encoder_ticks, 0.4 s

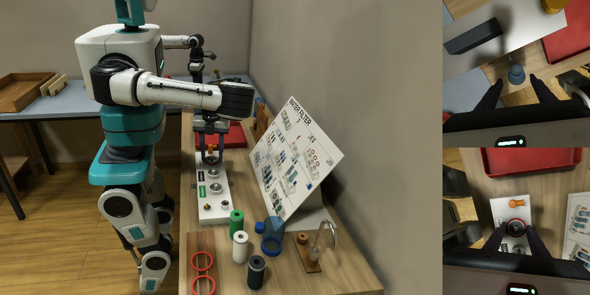R joints 87 19 -109 119 -103 74 26, 307 -41 53, 0 0 -100, 97 -24 0, 56. L joints 120 108 -121 130 -98 94 10, 268 437 131, 1 0 -100, -23 -97 0, 76. Torso joints 395. Base. Camera 260 -941 648, 8 85 -52, 100 -9 0
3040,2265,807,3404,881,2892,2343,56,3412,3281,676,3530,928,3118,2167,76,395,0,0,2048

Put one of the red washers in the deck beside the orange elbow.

3035,2265,795,3399,873,2878,2337,70,3413,3281,678,3530,930,3121,2166,76,393,0,0,2048
